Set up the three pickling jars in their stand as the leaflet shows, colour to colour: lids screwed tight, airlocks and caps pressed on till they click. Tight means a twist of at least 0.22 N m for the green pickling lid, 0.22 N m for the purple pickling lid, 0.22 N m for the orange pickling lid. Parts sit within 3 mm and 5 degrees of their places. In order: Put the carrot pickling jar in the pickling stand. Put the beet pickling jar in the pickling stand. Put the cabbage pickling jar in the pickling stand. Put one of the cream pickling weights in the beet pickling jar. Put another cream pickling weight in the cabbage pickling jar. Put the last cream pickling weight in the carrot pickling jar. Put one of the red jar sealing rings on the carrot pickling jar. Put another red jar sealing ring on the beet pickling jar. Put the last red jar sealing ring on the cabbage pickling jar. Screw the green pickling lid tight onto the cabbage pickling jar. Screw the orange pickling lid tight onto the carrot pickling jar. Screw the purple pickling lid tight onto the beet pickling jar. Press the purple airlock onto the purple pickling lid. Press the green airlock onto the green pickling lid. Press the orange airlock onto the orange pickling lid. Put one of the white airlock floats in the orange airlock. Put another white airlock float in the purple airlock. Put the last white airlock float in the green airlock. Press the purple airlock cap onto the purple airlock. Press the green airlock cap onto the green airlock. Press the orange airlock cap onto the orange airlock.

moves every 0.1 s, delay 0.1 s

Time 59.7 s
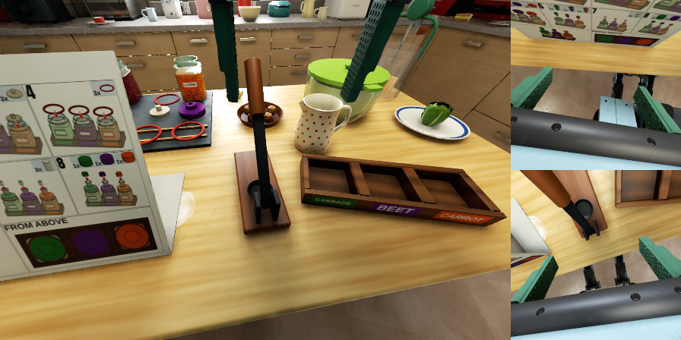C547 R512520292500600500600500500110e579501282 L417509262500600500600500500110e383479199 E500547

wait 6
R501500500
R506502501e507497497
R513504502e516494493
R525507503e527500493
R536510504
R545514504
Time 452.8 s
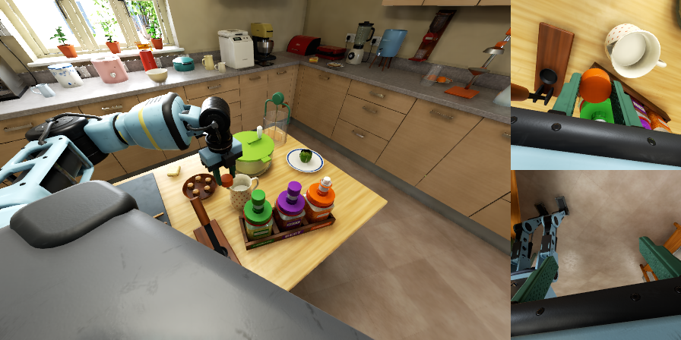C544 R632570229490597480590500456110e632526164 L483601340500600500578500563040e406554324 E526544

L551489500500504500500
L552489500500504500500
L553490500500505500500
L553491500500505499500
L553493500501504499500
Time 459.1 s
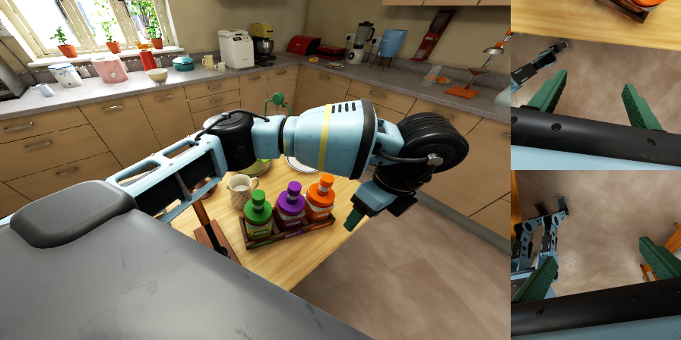C544 R632570229490597480590500456110e632526164 L565591297500600500590500544075e490549318 E526544

hold
hold
hold
hold
hold
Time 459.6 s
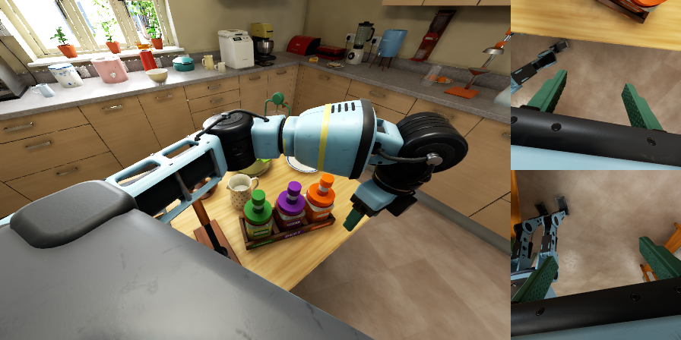C544 R632570229490597480590500456110e632526164 L565591297500600500590500544075e490549318 E526544

hold
hold
hold
hold
hold
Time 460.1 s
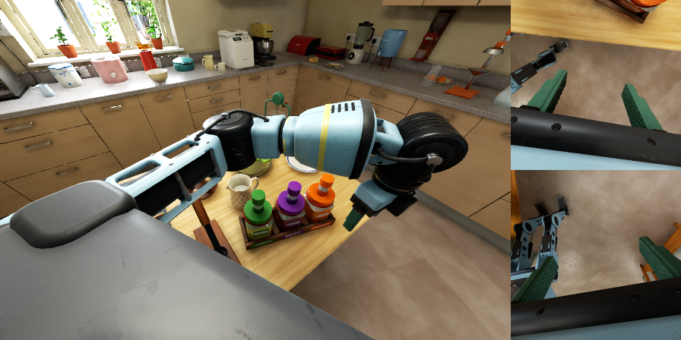C544 R632570229490597480590500456110e632526164 L565591297500600500590500544075e490549318 E526544

done
